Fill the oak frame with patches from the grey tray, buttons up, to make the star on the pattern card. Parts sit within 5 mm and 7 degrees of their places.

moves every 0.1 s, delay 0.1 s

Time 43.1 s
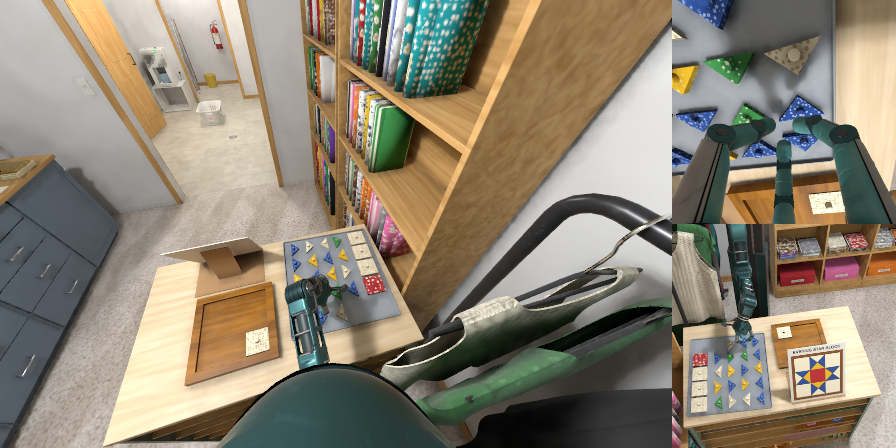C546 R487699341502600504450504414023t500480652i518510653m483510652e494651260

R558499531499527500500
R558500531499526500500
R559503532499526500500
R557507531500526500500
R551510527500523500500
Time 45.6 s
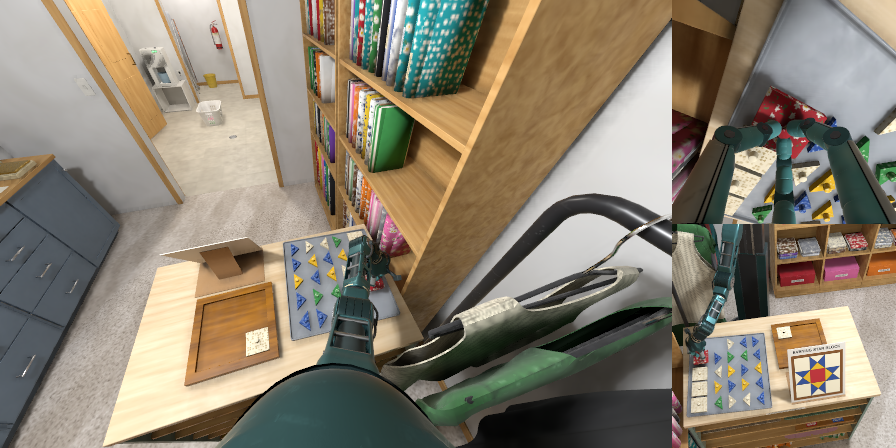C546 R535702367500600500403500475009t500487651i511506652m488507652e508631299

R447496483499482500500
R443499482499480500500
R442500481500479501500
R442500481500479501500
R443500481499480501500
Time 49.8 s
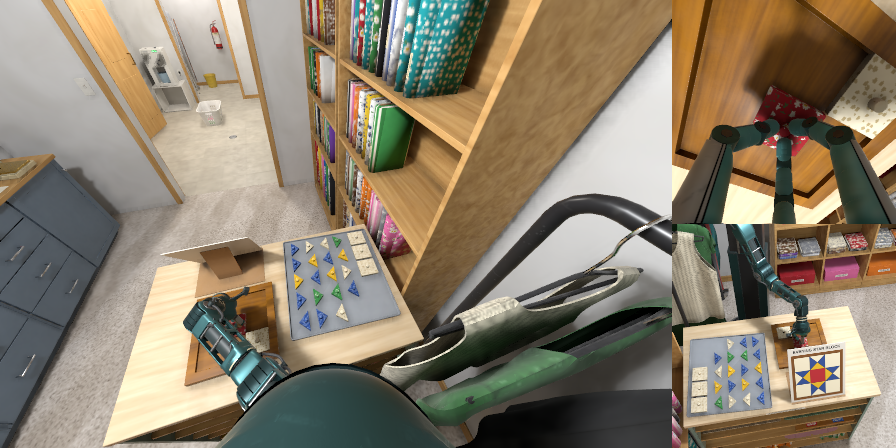C546 R407706326500600500525500403015t500484652i514508652m486508652e464641269

R501484500t500497500m498501500
R500486500t500498501i502501501m498501501
R500491500t500498501i502501501
R499496501
R500499501
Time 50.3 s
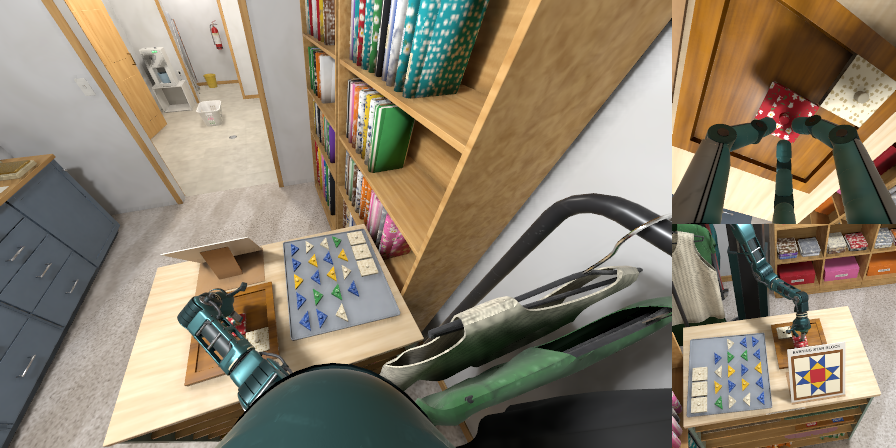C546 R407700326500600500525500403022t500480652i517510652m483510653e465641269

R500499500
hold
hold
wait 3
Re500503500
hold
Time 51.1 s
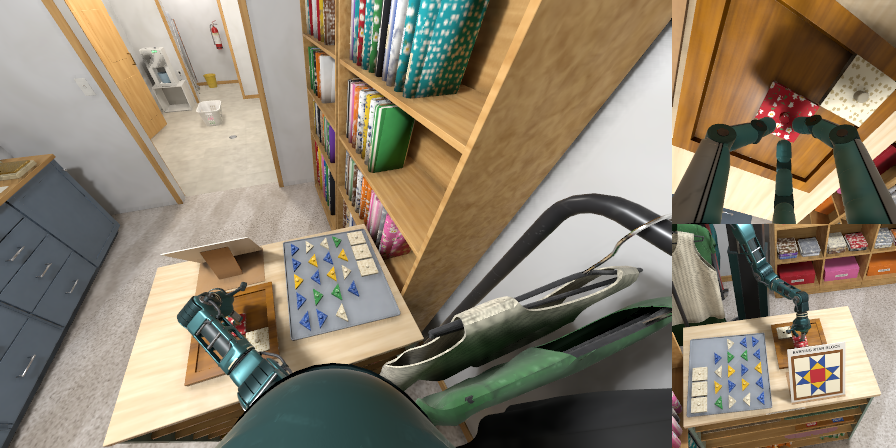C546 R407699326500600500525500403023t500480652i517510653m483510653e464641269

R500499500e500507500
Re500509500
Re499511500
Re499511501
Re499512501
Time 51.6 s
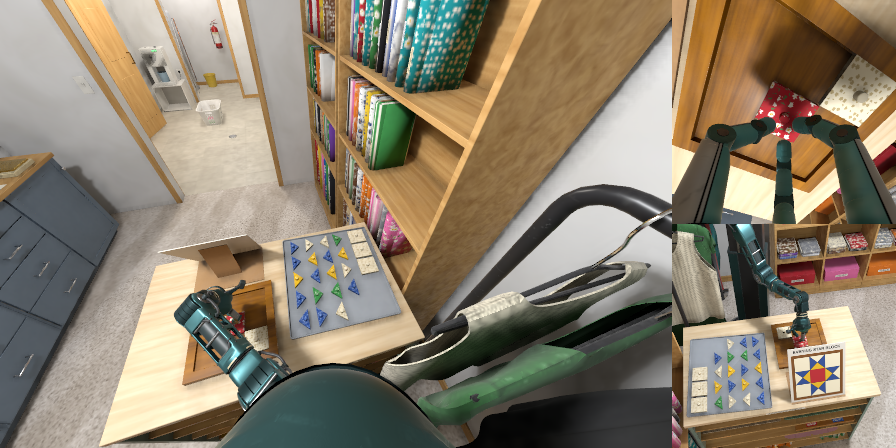C546 R407695326500600500525500403023t500480652i517510653m483510653e464641269

Re499513501
Re498514501
Re498515502
Re497516502
Re497517502
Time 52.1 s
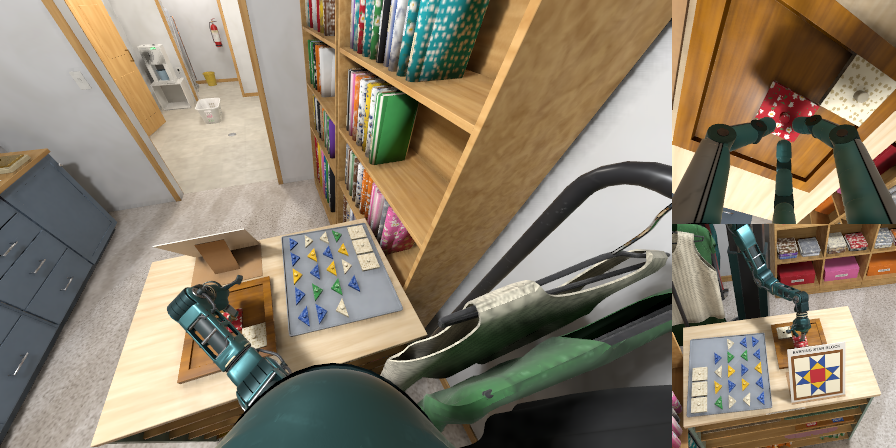C546 R407687326500600500525500403023t500480652i517510653m483510653e464640270

Re496517503
Re496517503
Re495517504
R500499500e495517504
Re494516504
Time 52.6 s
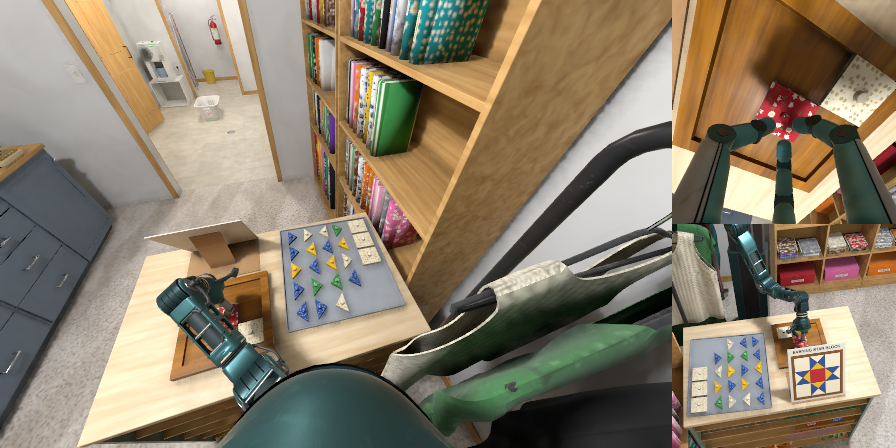C546 R407677326500600500525500403023t500480652i517510653m483510653e462639271

Re494516504
Re494516505
Re493516505
Re493516505
Re493515505
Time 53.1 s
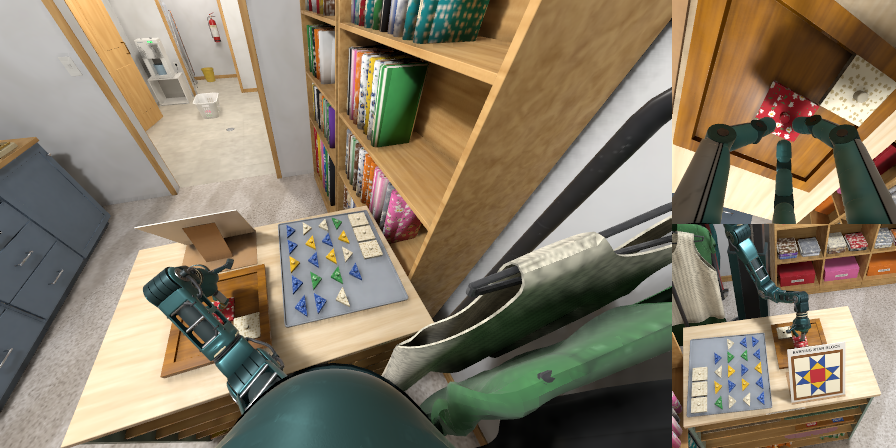C546 R407665326500600500525500403023t500480652i517510653m483510653e459637273

Re493514505
Re493513505
Re493513505
Re493513506
Re492513506
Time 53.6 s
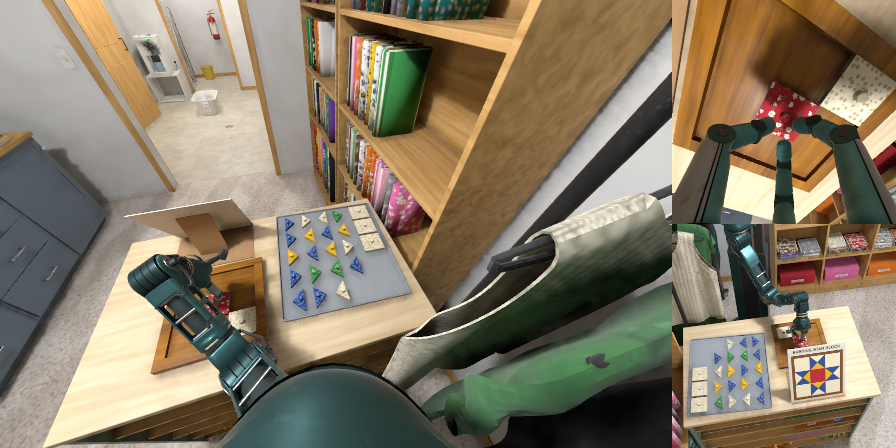C546 R407654326500600500525500403023t500480652i517510653m483510653e456633276

Re492512506
Re492512506
Re492512506
Re492511506
Re492510506
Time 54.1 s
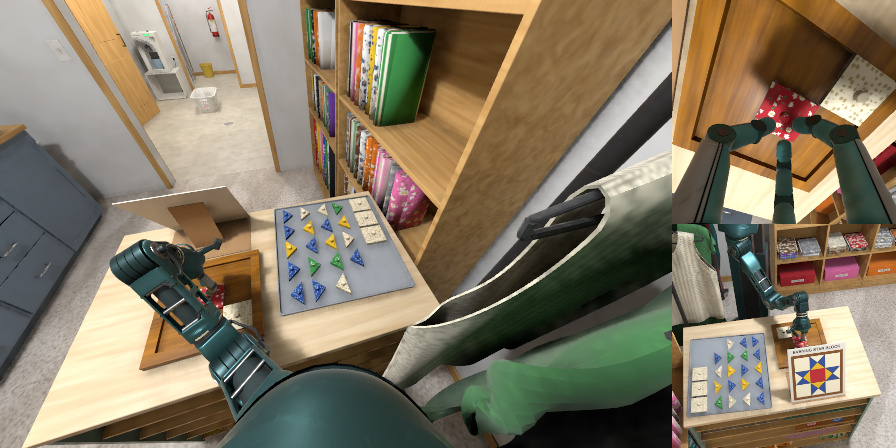C546 R407643326500600500525500403023t500480652i517510653m483510653e451628279

R500500500e492510506
Re493509505
Re494507504
Re495505504
R500501500e496505503
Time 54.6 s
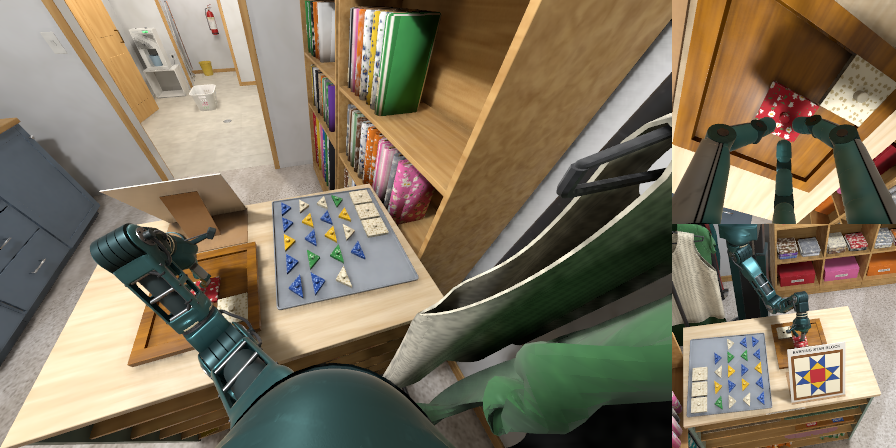C546 R407633326500600500525500403023t500480652i517510653m483510653e448623282

Re497504502
Re497503502
hold
Re498502501
hold
